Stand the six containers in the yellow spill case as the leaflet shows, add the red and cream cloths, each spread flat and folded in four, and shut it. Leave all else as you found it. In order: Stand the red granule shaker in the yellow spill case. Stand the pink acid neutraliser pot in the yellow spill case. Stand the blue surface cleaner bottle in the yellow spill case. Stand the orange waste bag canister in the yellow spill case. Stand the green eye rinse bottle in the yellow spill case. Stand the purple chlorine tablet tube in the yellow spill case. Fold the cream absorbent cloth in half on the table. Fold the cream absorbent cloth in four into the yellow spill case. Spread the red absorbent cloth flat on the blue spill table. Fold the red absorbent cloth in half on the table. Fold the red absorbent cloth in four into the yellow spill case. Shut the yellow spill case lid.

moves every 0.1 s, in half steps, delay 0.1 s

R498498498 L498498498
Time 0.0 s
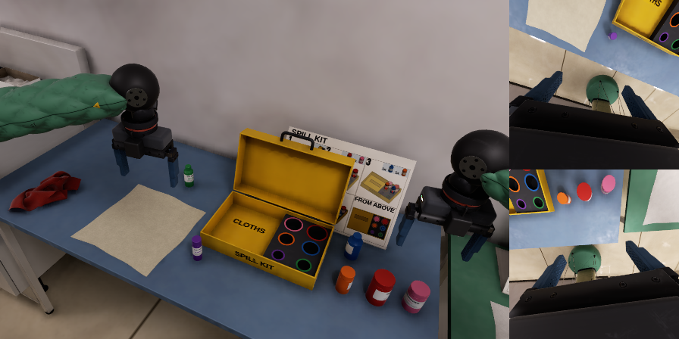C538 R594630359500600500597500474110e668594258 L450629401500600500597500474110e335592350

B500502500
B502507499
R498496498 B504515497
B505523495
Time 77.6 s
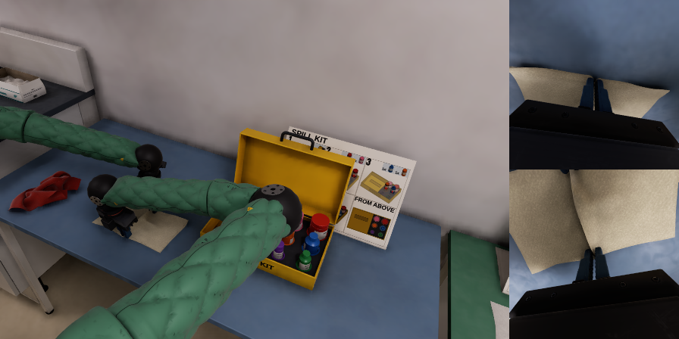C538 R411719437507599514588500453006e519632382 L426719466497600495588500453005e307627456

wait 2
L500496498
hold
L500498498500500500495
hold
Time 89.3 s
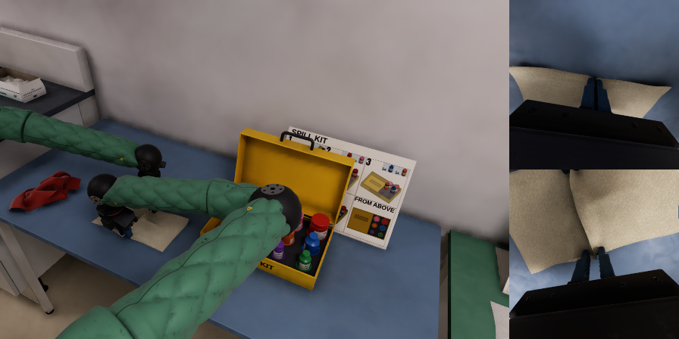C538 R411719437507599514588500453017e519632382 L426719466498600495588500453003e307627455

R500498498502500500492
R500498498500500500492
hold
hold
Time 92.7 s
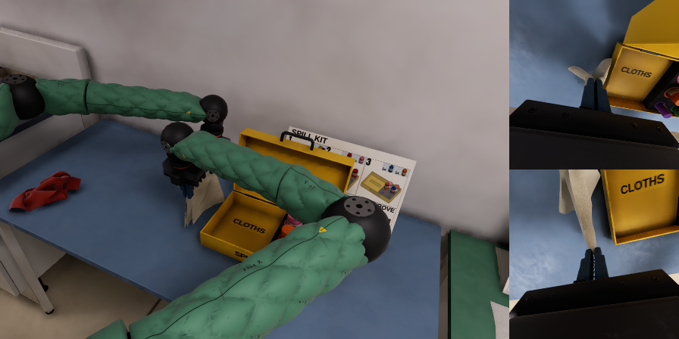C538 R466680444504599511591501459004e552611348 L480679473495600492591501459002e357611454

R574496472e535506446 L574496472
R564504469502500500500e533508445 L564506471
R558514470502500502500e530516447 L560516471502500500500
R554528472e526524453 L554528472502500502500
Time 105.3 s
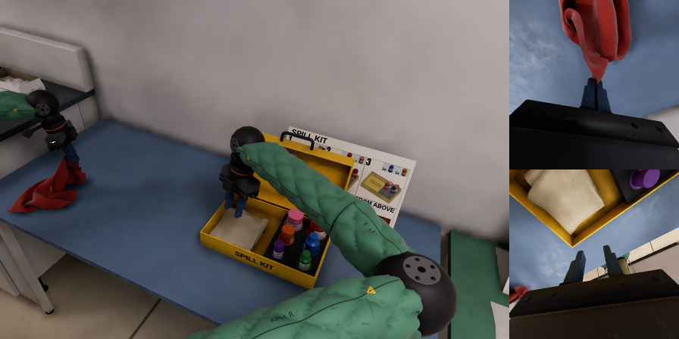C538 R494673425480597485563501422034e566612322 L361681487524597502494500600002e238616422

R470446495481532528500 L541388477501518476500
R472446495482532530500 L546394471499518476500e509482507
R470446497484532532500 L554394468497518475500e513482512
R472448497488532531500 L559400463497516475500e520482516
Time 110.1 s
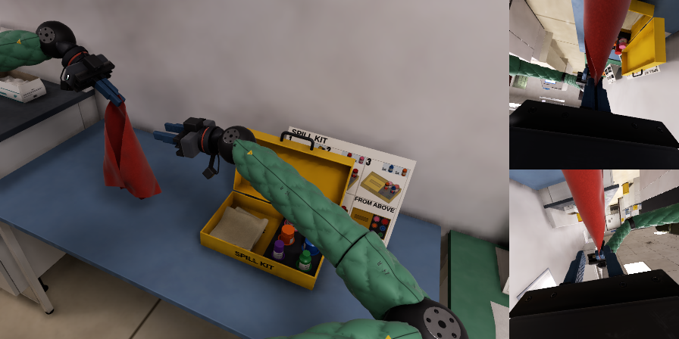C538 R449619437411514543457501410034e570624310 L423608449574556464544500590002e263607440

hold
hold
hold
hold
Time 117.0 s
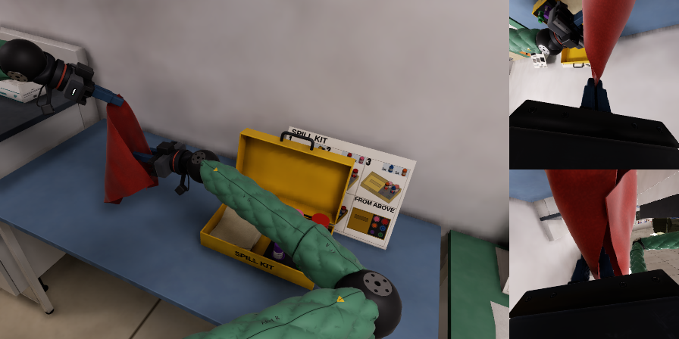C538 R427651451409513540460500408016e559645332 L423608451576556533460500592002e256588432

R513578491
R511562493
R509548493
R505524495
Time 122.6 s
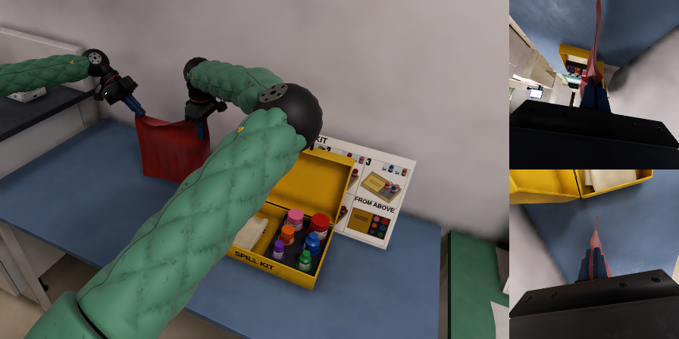C538 R467656487501600500459500409002e518571373 L415650510569567471539500592002e277618447

hold
R494514479 L491512475502502500500
R487530460502498500500 L481528454
R480540447504498498500 L475536441504500498500
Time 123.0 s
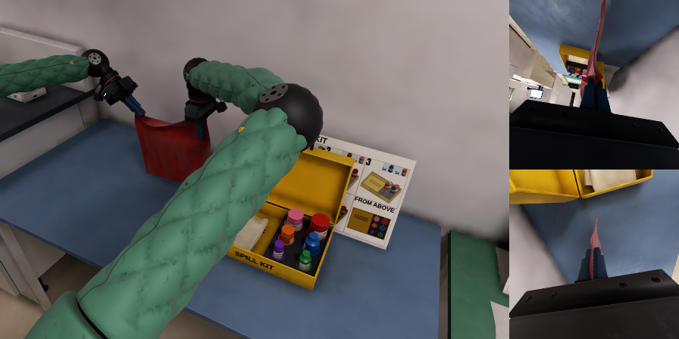C538 R467659485501600500459501409002e520571371 L414653507568567471540499592002e273619445

R478540445504500498500 L473536438504500498500
R478544443502500498500 L473542436504502498500
R480546445502500498500e506514501 L475546439504502498500e466520482
R478548447504500498500e504510502 L475548439506502497500e462518479
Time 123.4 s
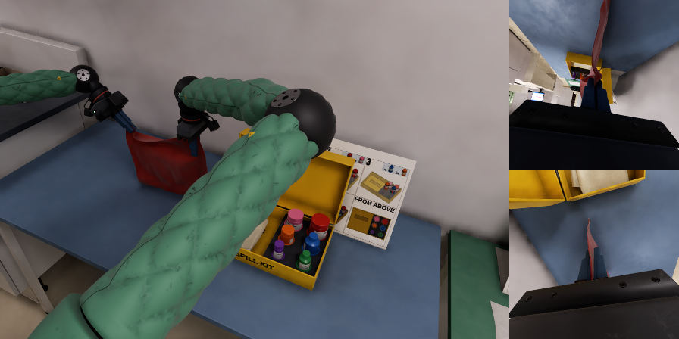C538 R462667474502600503460504408002e524571368 L408661495569567473540496592002e262623440

R478548445506500497500 L473554436510500497500
R478548443511500495500 L473558436513500495500
R477552441513500495500 L473558436513500495500
R477556441515500494500 L473560436513502495500
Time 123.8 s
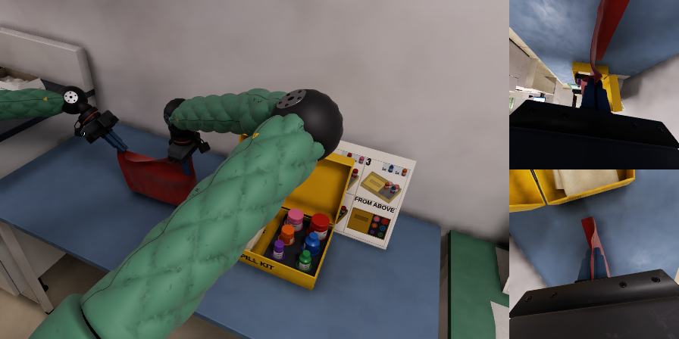C538 R457679463505599509460510409002e526570365 L403674482571567478540488591002e251627433

R476558443515500494500e491502509 L473562436513502493500
R476558443515498494500e497516512 L473564436513500493500
R477556441515500494500e513548512 L471562436513500495500
R479556441515500494500e515552512 L473562436513500495500
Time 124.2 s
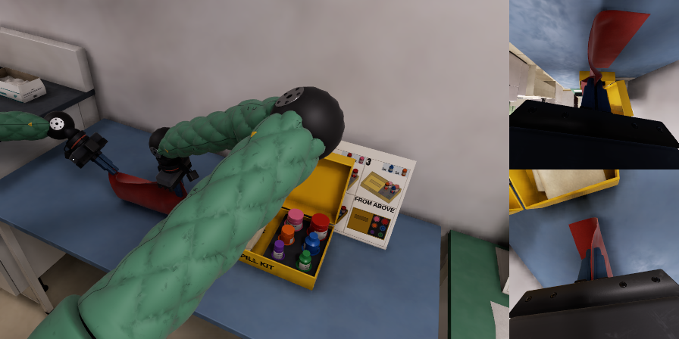C538 R452691451509598520462522410002e527572366 L397687469574565484539478589002e242631425

R479556441515500494500e504544517 L475562437513500493500
R476556443513500493500e512562518 L473562436513500493500
R476554445513500493500e516574516 L473560438513500495500
R482550450513500495500e506560517 L476556443513500495500
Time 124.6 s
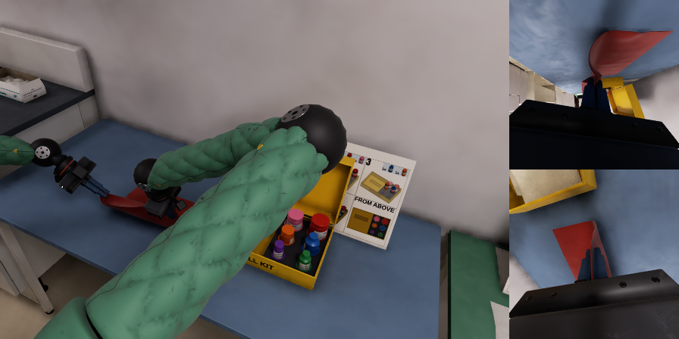C538 R447703439514595529462532413002e530583367 L391700456577563490538468587002e234634418

R485542458513500495500 L480548451513500495500
R486536462513500495500 L481542456513500495500
R486536462513500493500 L483540458513500495500
R488532466511500493500 L484534464513500495500
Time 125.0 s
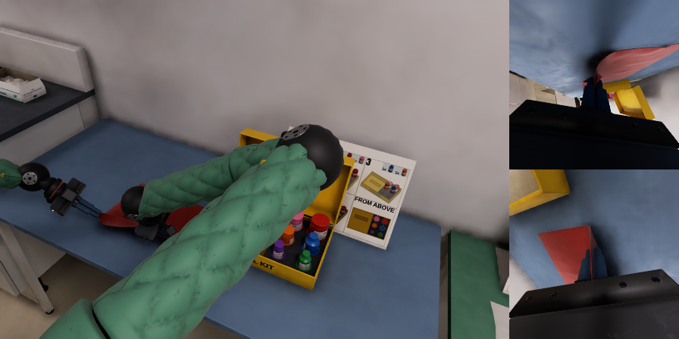C538 R444711432516592537464540416002e530588370 L388710447579561494537460584002e230635414

R489528471509500495524 L488530468511500495524
R494516481506500499500 L492518479
hold
hold
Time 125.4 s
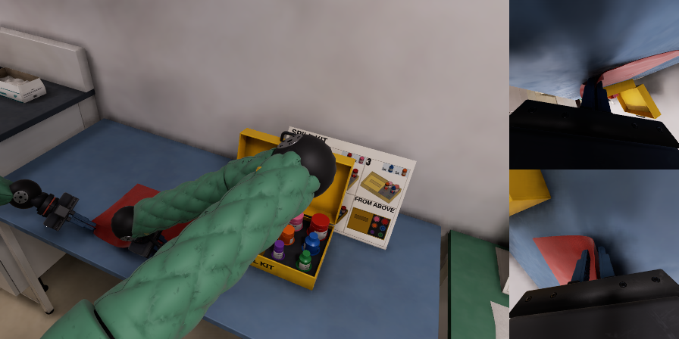C538 R442717426519588543465547419025e529595372 L385717441581559499535453581011e228637411

hold
hold
hold
hold
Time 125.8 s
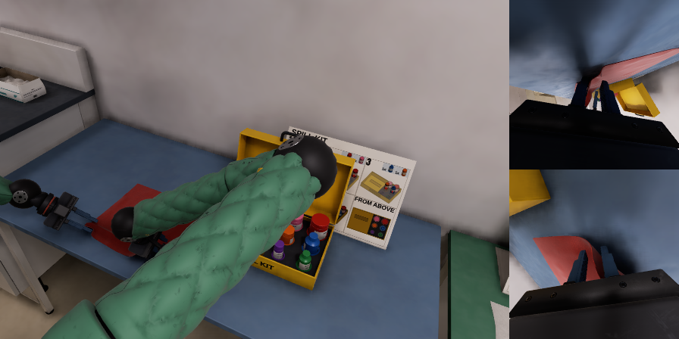C538 R442717426519588543465547419025e529595372 L385716442581558499535452581023e228637411

R492496479e491498507 L491498473
R485492460 L483492454491502505500e489490491
R478488447494500501500 L478486443479502512500e489484493
R476486443487500505500 L480476447468500518500
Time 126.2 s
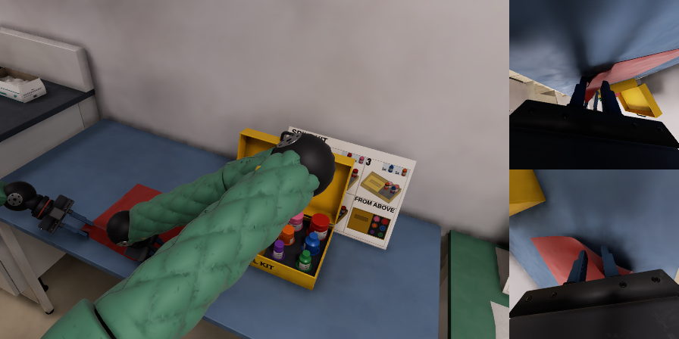C538 R439716420519589542465546418026e528594372 L382715435579561495537459583026e225635408

R475488441479500510500 L485458460471498527500
R476486443472500513500 L491444477482496534518
R480468449472500513500e503472488 L501440506495496540500
R484446462475500511518 L512446536503496545500
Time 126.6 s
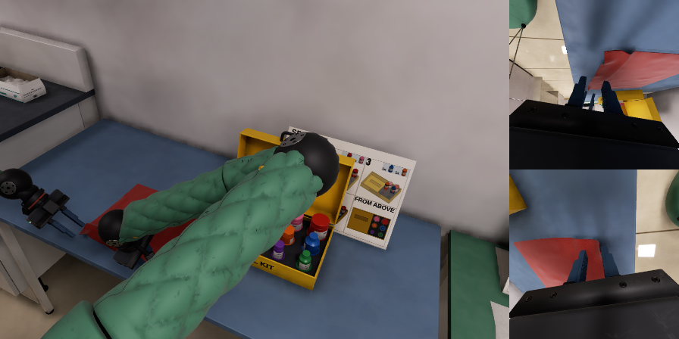C538 R434714409513595528462531413026e530592371 L379707430567573487540479589040e225631408

R498434500481500510500 L525462563507494547500
R514436538483500508500 L537474583508494549500
R528452572485500506500 L541482593509494547500e619478602
R532474586487500505500 L541484593509494547500
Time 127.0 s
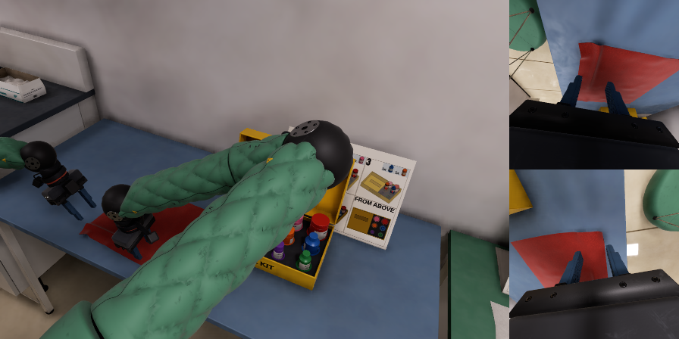C538 R436701415506599513461515409044e532582365 L385700447536593494542490590044e244626428

R534482591489500505500e499514506 L540482591509494547500
R535482593489500505500e495516511 L538480587507496545500
R536482591489500507500e492522515 L532480572506496537500
R531484582489500505500 L522484549505498527500
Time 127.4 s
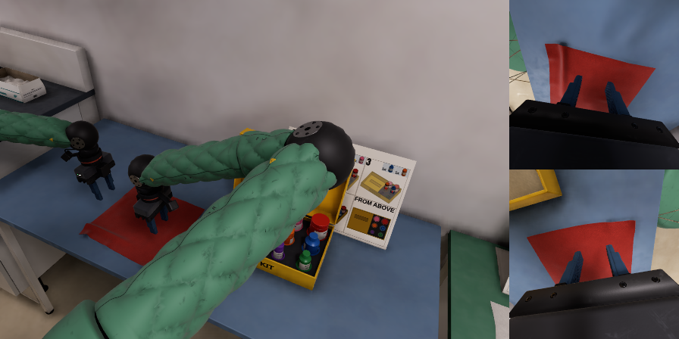C538 R443698435503600504460505408044e532584366 L393697465507600498541499591044e267620442

R524486567492500503500 L511490525504498515500
R519490548496500502500
R509492523498500502500
hold
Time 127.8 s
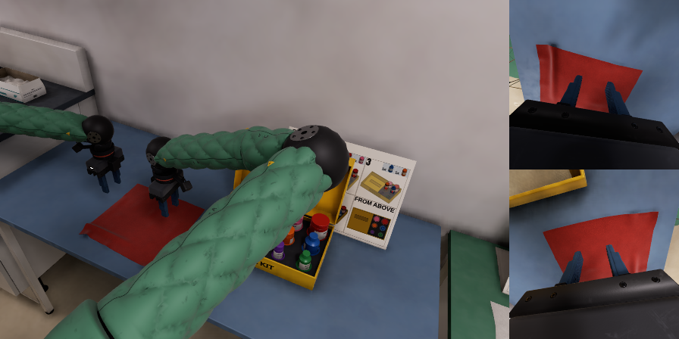C538 R447696446501600499460500408044e531587368 L394696468500600500540500592044e272618445

hold
R502500498
L501500494500500500460
R500498498 L493510473500500500460e502502500
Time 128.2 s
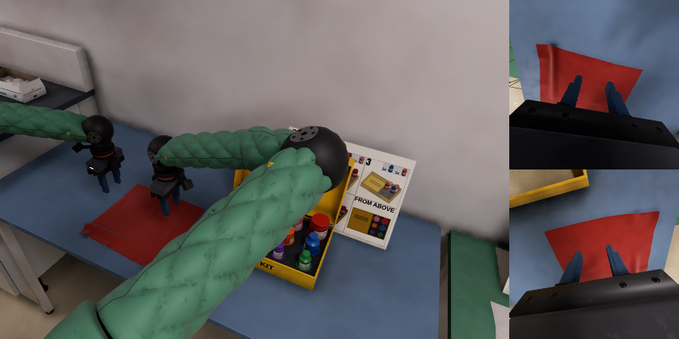C538 R447696446501600499460500408044e531587368 L394696468500600500540500592038e272618445

L484524448500500500462
L475534423
L470542412
L469544404
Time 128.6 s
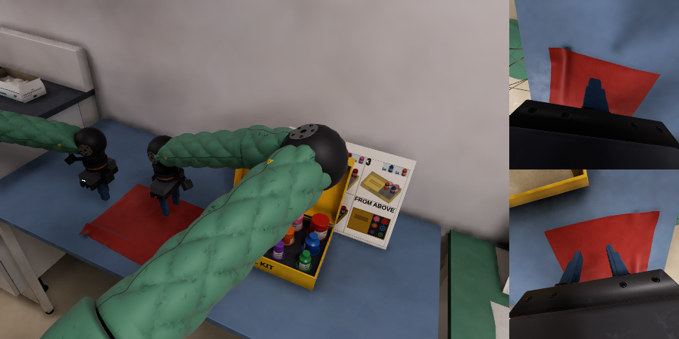C538 R447696446501600499460500408044e531586368 L389704454500600500540500592000e266621442

L470544408e485522490
L473548420
L483544442
L490544467
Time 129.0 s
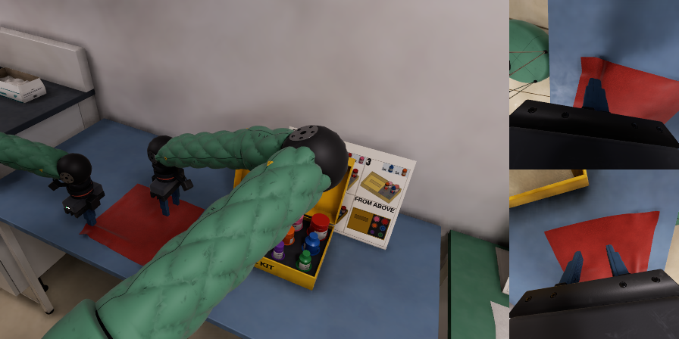C538 R447696446501600499460500408044e531587368 L384714438500600500540500592000e262626440

L494542483
L494526485
L492506481
L492480479
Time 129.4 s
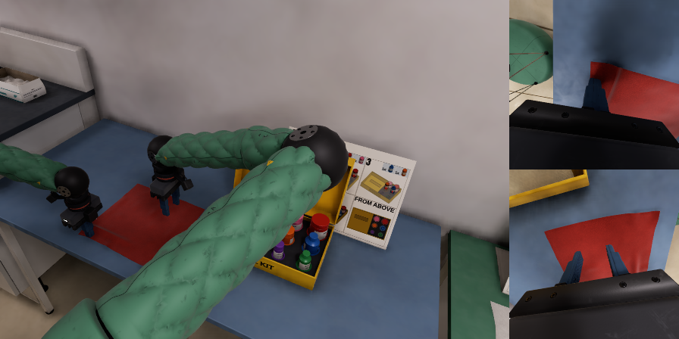C538 R447696446501600499460500408044e531587368 L383719435500600500540500592000e262629439

L496458483
L499444492
L502446498500500502540e502474504
L512456521500502502540
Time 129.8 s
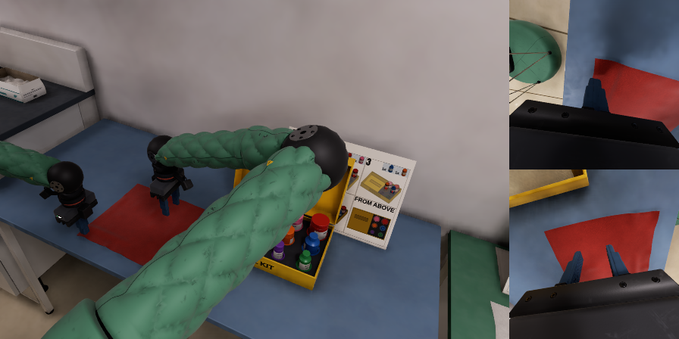C538 R447696446501600499460500408044e531587368 L382710433500600500540500592001e260625439

L524464551500502500540
L534466574500502500521
L540462589
L541458593502502500500e551480526
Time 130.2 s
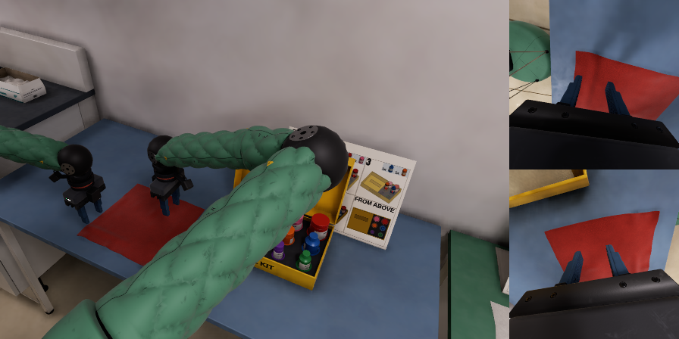C538 R447696446501600499460500408044e531587368 L388703448500600500541500591044e265622442

L540460587502502500500
L532466570
L524474551500502500500
L511488525
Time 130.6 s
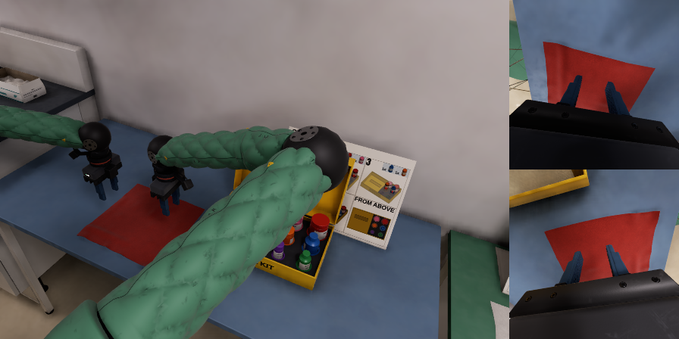C538 R447696446501600499460500408044e531587368 L395697464500600500543501591044e272618445

hold
hold
hold
hold
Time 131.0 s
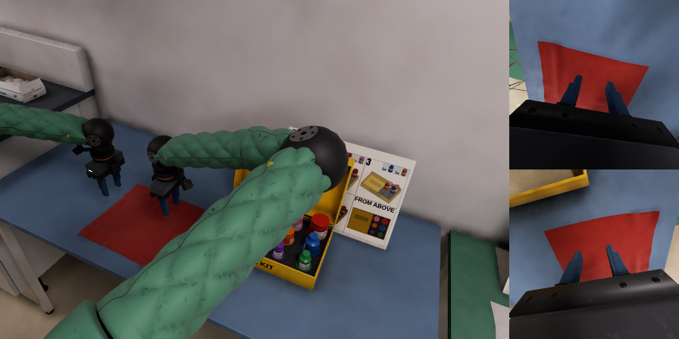C538 R447696446501600499460500408044e531587368 L395697465500600500543500590044e273618445

hold
L500496496
hold
L500496496
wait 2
R502524484502502500500 L500524496
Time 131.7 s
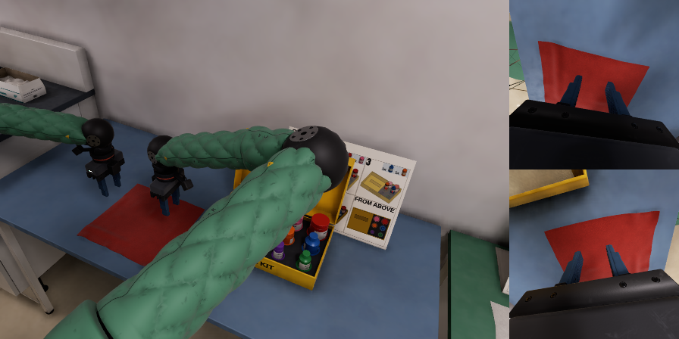C538 R447696446501600499460500408044e531587368 L395696465500600500543500590044e273618445

R501552470502504500500e503530510 L499554494e513522506
R502572464502506502500e503540512 L497572494
R502570468 L496572496
R501568476500502500500 L496568496
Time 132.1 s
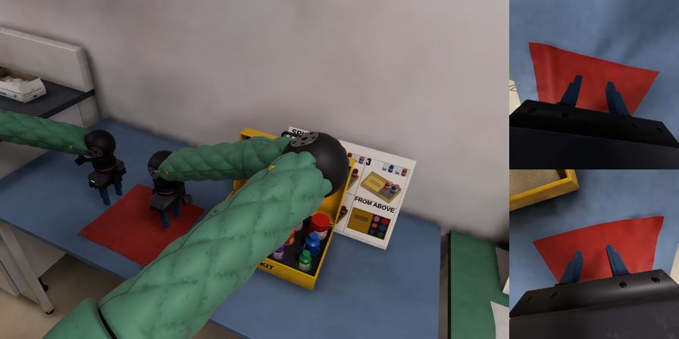C538 R447710440500600500457500410044e533593368 L395710464499600500543501590044e274623446

R499556488 L498554496
R500542496 L500538498
R500528498 L500526498
L500510498
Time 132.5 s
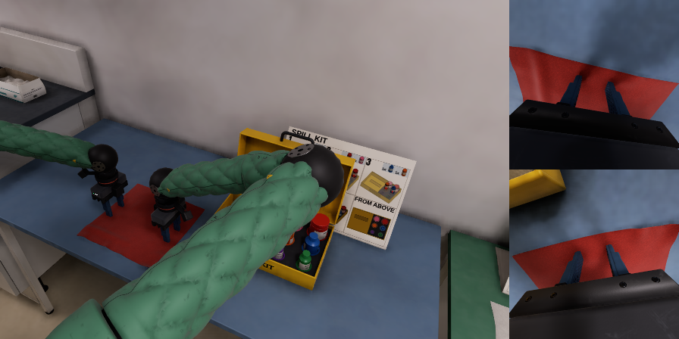C538 R447720439500600500457500410044e532599370 L394720464500600500543500590044e275627446

R500502498
hold
R502502498 L500504496500500500500
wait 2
L500502496
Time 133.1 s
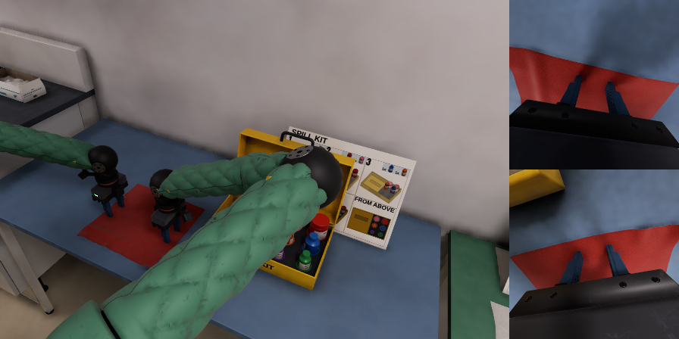C538 R447720439500600500457500410044e532599371 L394720464500600500543500590044e275628446

R502502498502502500490 L500502496500500500490
R502502498502502500490 L500502496500500500490
R500502498500500500490 L500502496500500500490
hold
R502502498502500500494 L500502496500500500493
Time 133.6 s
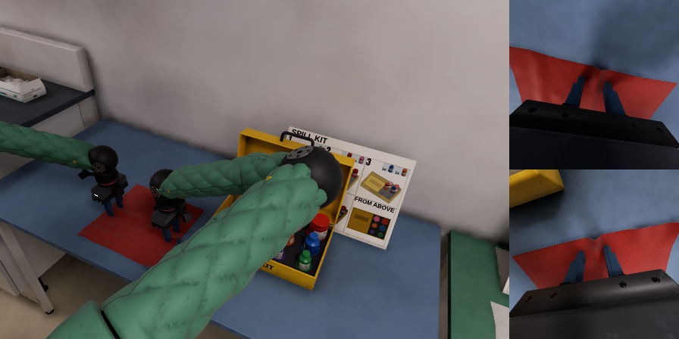C538 R447720439500600500457500410034e532599371 L394720464500600500543500590034e275628446

L500502496500502500500
R502502498500502500490 L500502496500502500490
R500502498500500500500 L500502496500500500493
R500502498502498500490 L500502498500500500490
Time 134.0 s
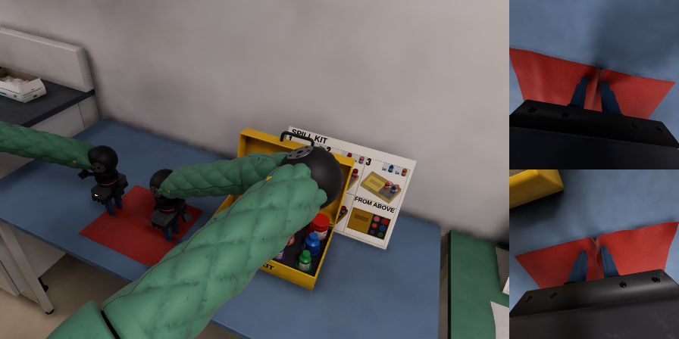C538 R447720439500600500456500410025e532599371 L394720464500600500543500590021e275628446

R500502498502500500500
R502502498500502500492 L500500496500500500492
R502500498500500500492 L500500496500500500492
R502500498500498500495 L500498496
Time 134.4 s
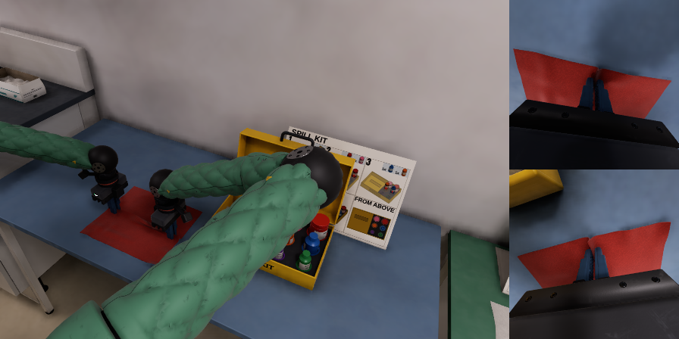C538 R447720438500600500456500410005e532599371 L394720464500600500543500590006e275628446

R502500498502500500500
L500498496500500500495
hold
hold
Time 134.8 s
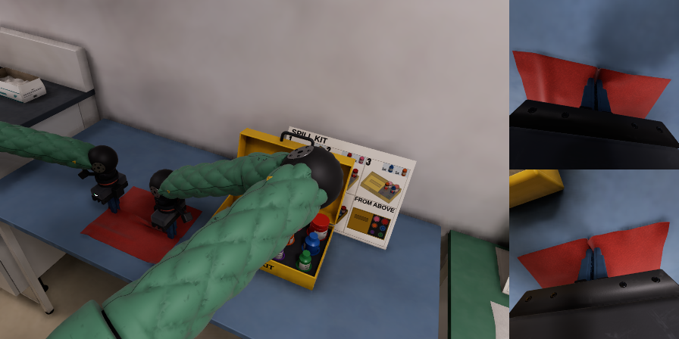C538 R447720438500600501457501410002e532599370 L394720464500600500544500590002e275628446

L500498496500498500500
hold
hold
R499474492 L499472492
R495446487e501474494 L495444487e494476499
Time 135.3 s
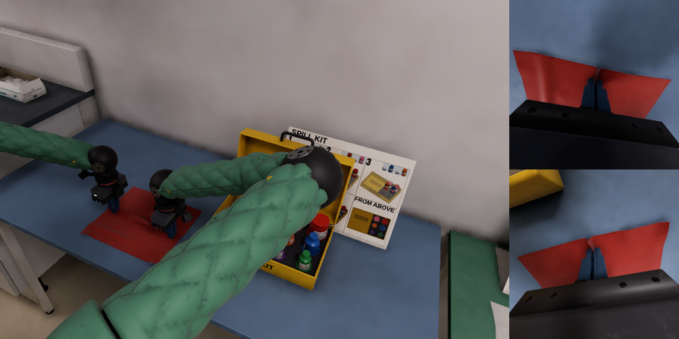C538 R447718438500600501456501410002e532598370 L394718463500600500543500590002e274627446

R492426481e503462488 L492424483e488468497
R491422477e504464486 L489424477e487472494
R487426470e504466486 L485426470e485476494
R484432466e504468486 L484432466e483478492
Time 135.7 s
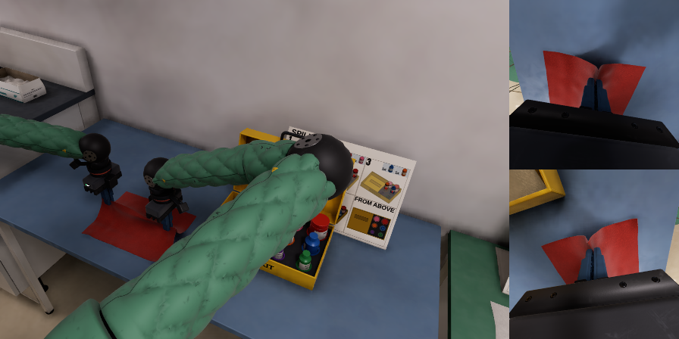C538 R445703434500600501456501410002e534588366 L392703459500600501543499590002e269620444

R479436457e501470488 L479436457e477480489
R476444451e501472488 L476446451e475484487
R472448444e499472490 L472448446e474484485
R471452440 L470452442
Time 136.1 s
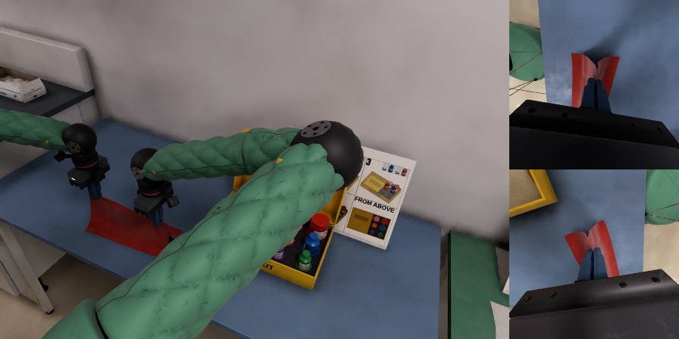C538 R440691424500600501457501410002e535579362 L387691449500600500543500590002e262615440

R471454440 L471452440
R471456440 L473454440
R470460442 L472460442
R474470449e496484498 L474470449
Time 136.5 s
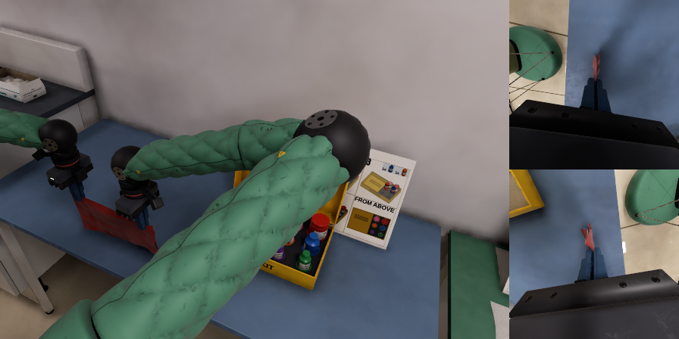C538 R433683412500600501456501410002e535574359 L380682437500600500543500590002e255613436

R487500474e495500507 L487500474
R503530506498500502500e496526518 L503528506
R520536539494500503500e502542518 L522536537496500504500
R530522556491500505500e505540513 L530522556492500503500e543504527
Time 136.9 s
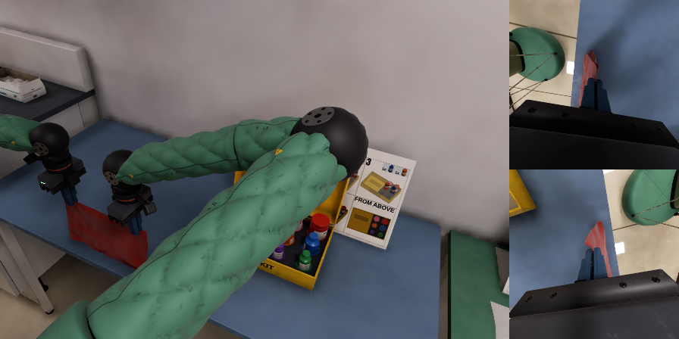C538 R433686413499600499456499410002e534576360 L380686438499600499543501590002e256614437

R535512560491500505500e503536512 L533512562489500505500
R533508560491500505500 L531506562489500505500
R531514560489500505500 L531512560489500505500
R529526560487500507500 L529526560489500505500
